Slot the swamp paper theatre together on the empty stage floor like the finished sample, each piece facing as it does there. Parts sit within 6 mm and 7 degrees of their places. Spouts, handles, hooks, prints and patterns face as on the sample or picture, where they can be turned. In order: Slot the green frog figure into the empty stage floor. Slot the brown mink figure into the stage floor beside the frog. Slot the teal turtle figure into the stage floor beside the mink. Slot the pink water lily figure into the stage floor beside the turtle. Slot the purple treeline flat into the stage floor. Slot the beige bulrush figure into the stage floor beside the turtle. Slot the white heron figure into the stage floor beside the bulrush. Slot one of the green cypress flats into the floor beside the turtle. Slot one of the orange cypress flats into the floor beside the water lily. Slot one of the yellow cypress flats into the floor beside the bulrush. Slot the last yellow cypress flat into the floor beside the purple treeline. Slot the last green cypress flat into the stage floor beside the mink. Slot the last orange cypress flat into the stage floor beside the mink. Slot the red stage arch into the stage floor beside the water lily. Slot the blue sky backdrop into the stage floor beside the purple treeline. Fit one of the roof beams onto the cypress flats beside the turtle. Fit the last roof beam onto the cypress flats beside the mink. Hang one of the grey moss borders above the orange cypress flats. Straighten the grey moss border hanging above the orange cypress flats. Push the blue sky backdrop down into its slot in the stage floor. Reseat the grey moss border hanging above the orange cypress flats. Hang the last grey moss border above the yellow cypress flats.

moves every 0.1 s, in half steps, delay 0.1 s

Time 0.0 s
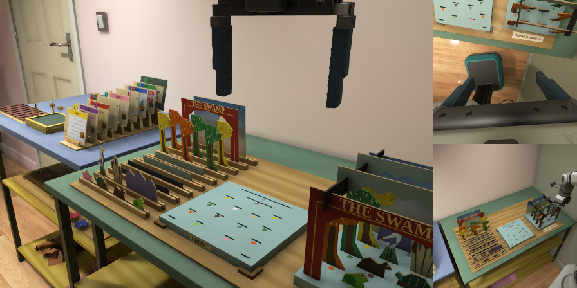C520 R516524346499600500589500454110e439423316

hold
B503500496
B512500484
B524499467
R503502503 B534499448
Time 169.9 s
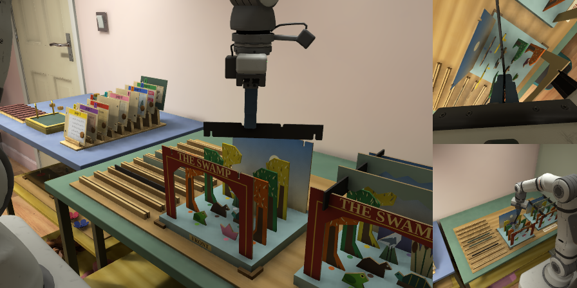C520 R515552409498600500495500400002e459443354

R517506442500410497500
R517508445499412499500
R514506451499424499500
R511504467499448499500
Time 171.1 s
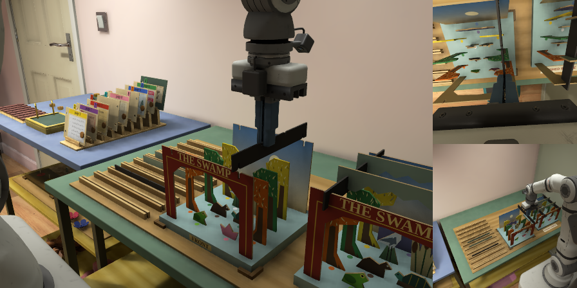C520 R520554393500600500574500433002e458442348

hold
R501502501
R503504503499500501500
R503506505
R502508504501500499500
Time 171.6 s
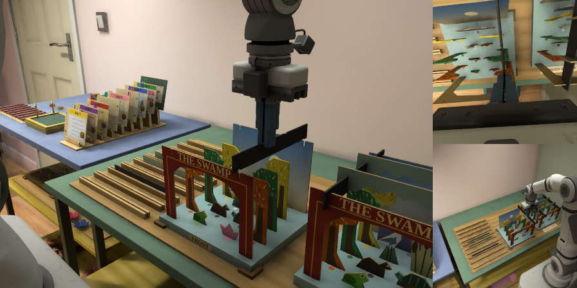C520 R520554393499600500574500433002e459442348

R500508500504500496500
R499506499505500494500
R499506499504500496500
R499508499
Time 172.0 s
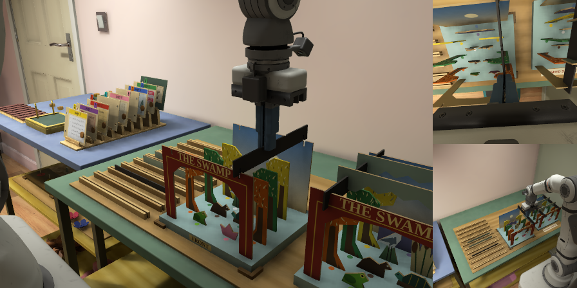C520 R520556393502600502574500433002e459442348

R500510500
R500510500
R501508501
R503504503
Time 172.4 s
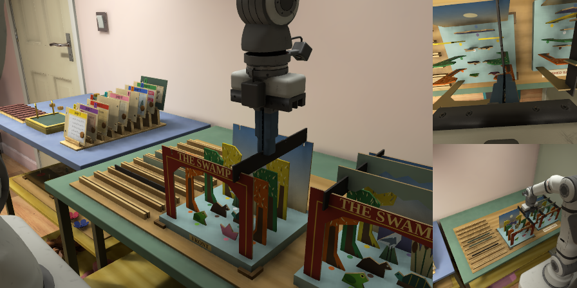C520 R520558393502600502574500433002e459442348

R506502505
R506502508
R505504507
R503506503497500503500
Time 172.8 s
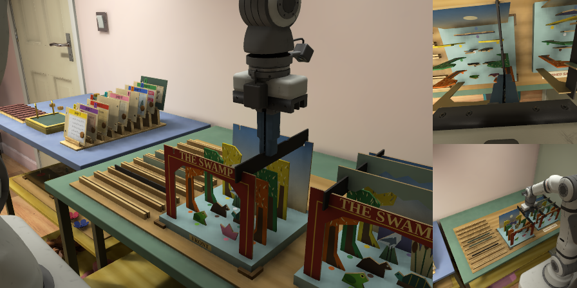C520 R521558394502600502574500433002e460443349

R500508500496500504500
R497506497496500504500
R496506496497500503500
R495504493
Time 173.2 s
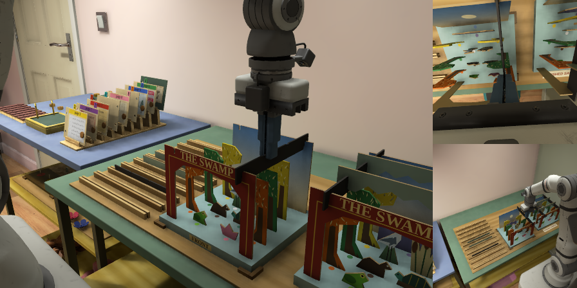C520 R521560394500600500574500433002e462444351

R497504495499500501500
R497502497
hold
hold
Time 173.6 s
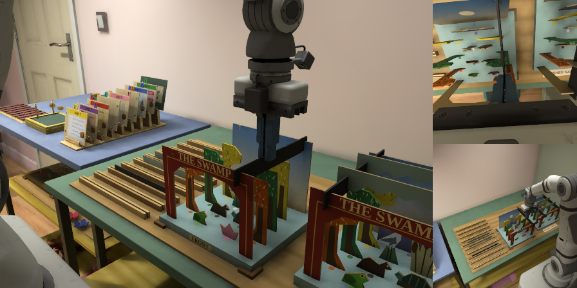C520 R521561394499600499574500433002e462444351

hold
R500500500500500500510
R500500500500500500506
hold
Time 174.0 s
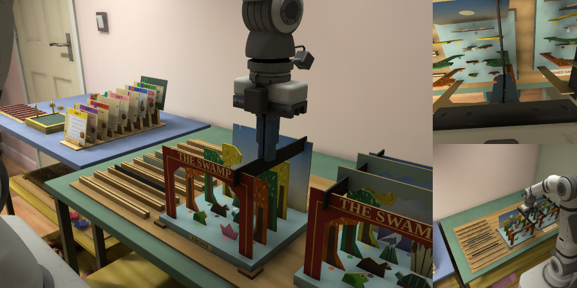C520 R521561394499600499574500433002e462444351

hold
hold
hold
hold
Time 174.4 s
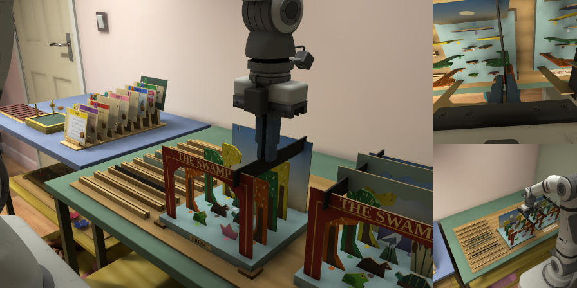C520 R521561394499600499574500433006e462444351

hold
R500498500
R500492500500500500512
R500480500
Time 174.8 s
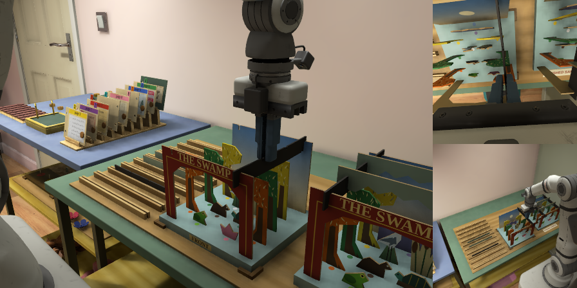C520 R521560394499600499574500433006e462444351

R497468500
R489470506500506500500
R477480514500512500500
R454498531500524500500
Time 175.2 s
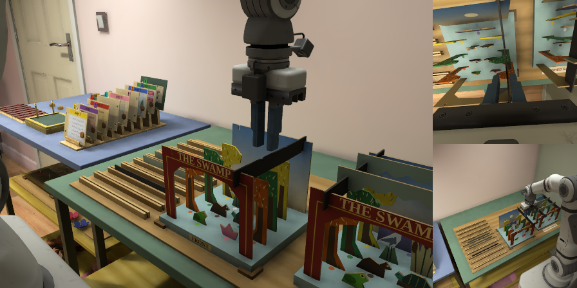C520 R519555394499600499573500431018e460442349

R432510546500536500500
R410518562500546500500
R398524569501554501500
R391526574501558501500
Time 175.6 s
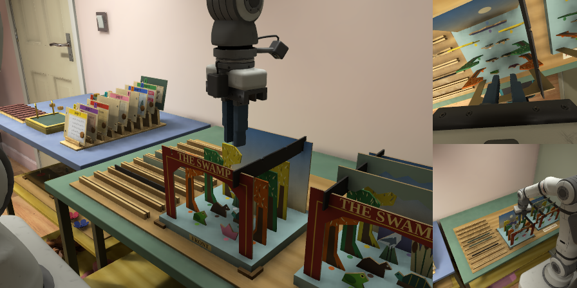C520 R505557404500600499552499415018e455442351

R392526572501558501500
R402524565501550501500
R418520553501542501500
R445516537501530501500
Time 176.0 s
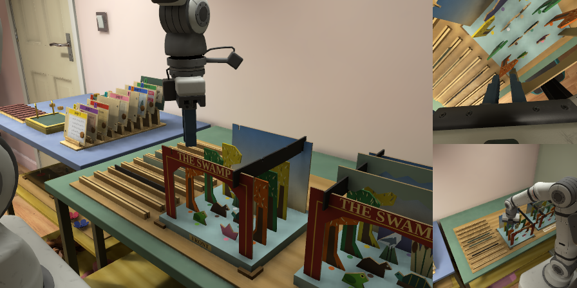C520 R485562418500600499518500402018e450442357

R465512525501520501500
R470514521501516501500
R463518526501520501500
R444532538500530500500
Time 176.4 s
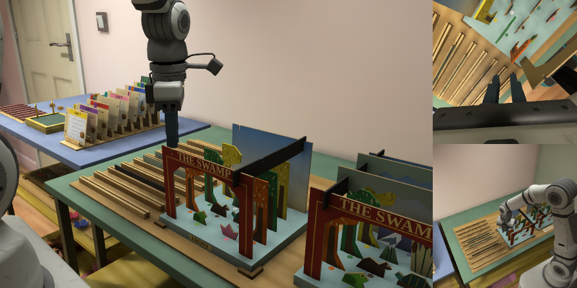C520 R477565423500600500503500400018e448443361

R426546549500538500500
R411556560500546500500
R403560563501550501500
R400562566501552501500
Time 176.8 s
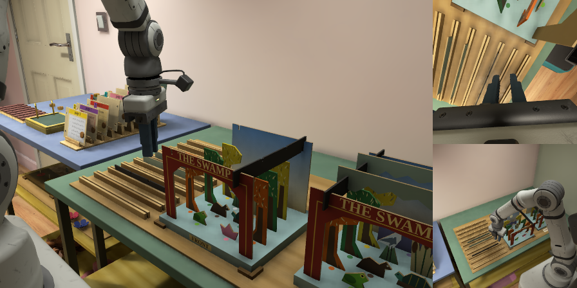C520 R462575434500600500475500403018e446447371

R400562566501552501500
R410558562501550501500
R421550552501542501500
R444534538501530501500
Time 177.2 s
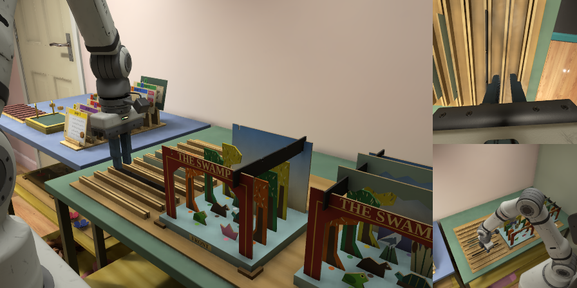C520 R443587447500600500443500418018e439455386

R465520525501518501500
R484508512501510501500
R493504505
R499502501500502500500
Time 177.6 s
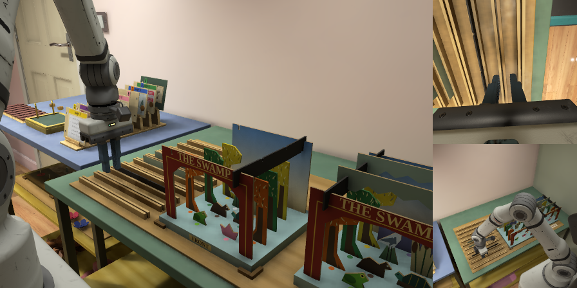C520 R436591451500600500434500425018e435459393

R499502501
hold
hold
hold
R510494504
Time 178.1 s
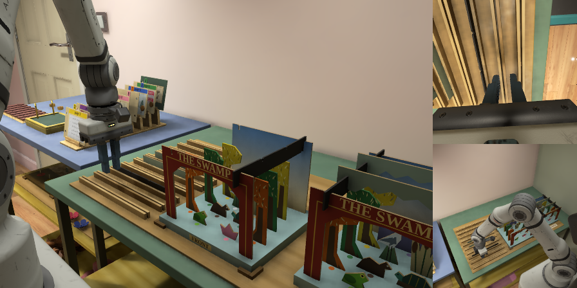C520 R436591451500600500433500425018e435460393

R525492509
R545490516
R555494520
R551512519
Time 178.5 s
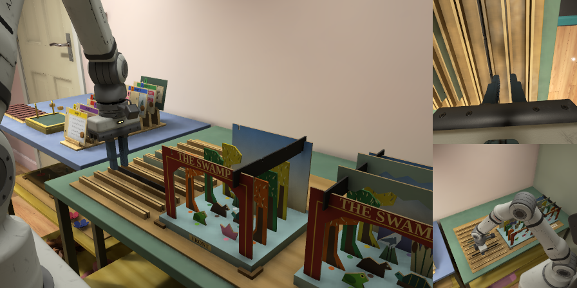C520 R441590453500600500433500425018e437460393

R536530514
R520540507
R507534504
R500520500
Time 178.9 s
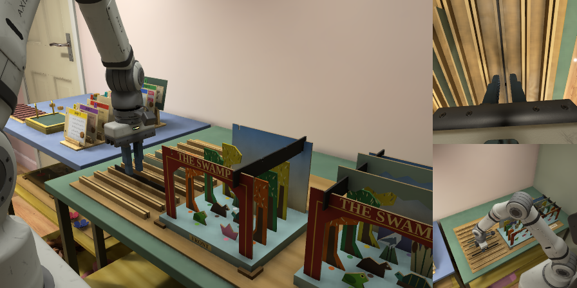C520 R449595456500600500433500425018e441464397

hold
hold
R500500500500500500482
R500500500
hold
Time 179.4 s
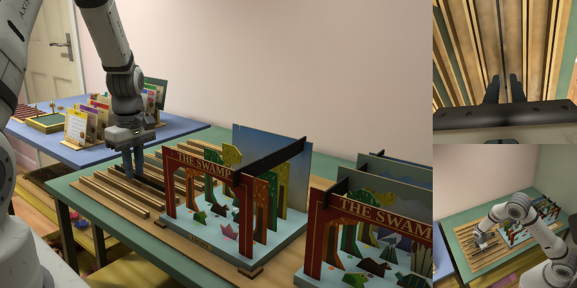C520 R448597456500600500433500425018e442465399

hold
hold
hold
hold
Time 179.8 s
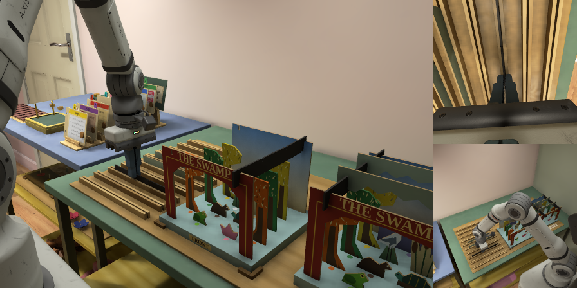C520 R448597456500600500433500425002e442465399

hold
R500496500
R500482500
R501462499
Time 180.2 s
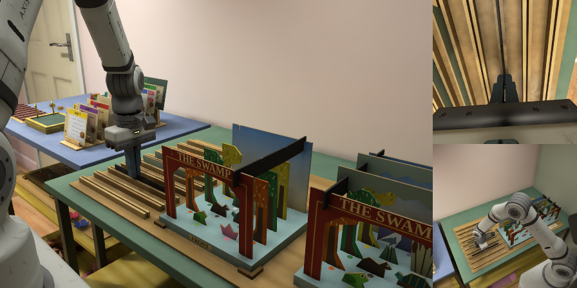C520 R448597456500600500433500425002e442465399

R510436492500492500500
R519416482500480500500
R539406465500458500500
R560406449500438500500
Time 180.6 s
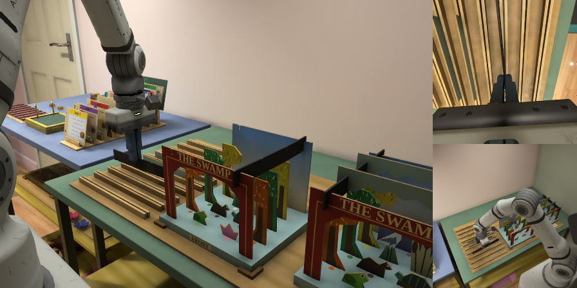C520 R451583454500600500440500420002e442459391

R572408438499426499500
R574406435499422499500
R573408437499420499500
R570412437499422499500
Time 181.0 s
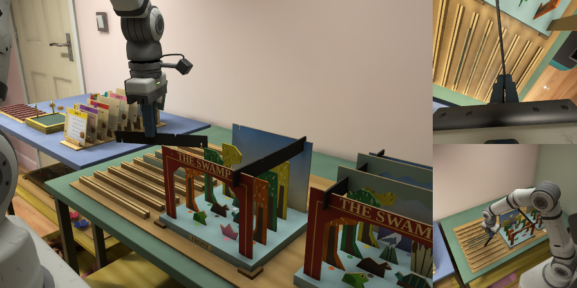C520 R465564442500600501487501401002e445448374

R564430444499432499500
R553448453499444499500
R538472470499460499500
R526488480499472499500
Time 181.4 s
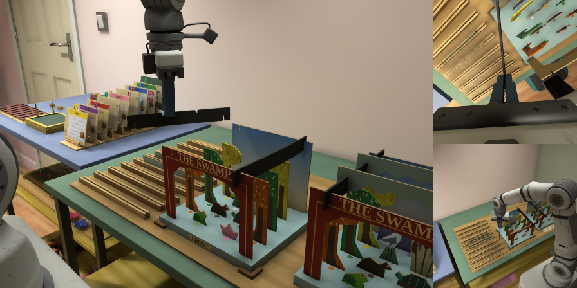C520 R477551431499600500531501405002e446442360

R524500479499474499500
R533504473500466500500
R545510462501454499500
R552514458501446499500
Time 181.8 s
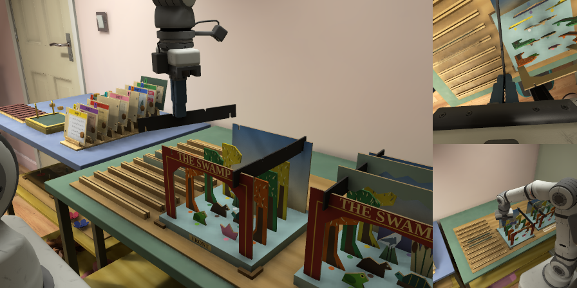C520 R482551426499600500551500414002e447442357

R542514462499454499500
R528508474499470499500
R514504488499484499500
R507502495
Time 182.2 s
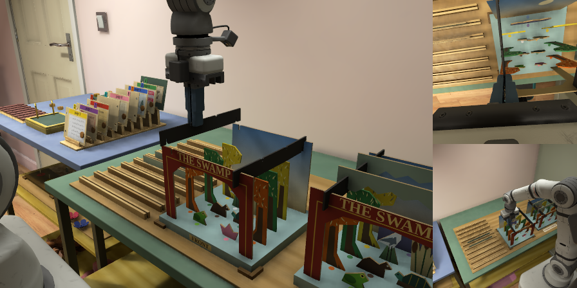C520 R490553420500600500573500431002e449441355

R503502497500498500500
hold
R501500499500498500500
hold
